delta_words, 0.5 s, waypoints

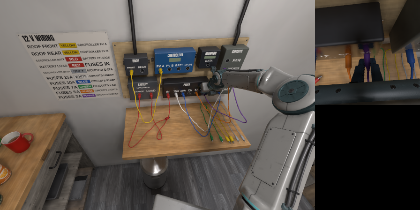R 289 547 692, -6 84 54, 99 0 10, 13. Base. Head 15 43. Camera 1576, 0 68 73, 100 0 0

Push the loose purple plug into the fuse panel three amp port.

R left 1 away 7 tipaway 0 close 13 B500500500
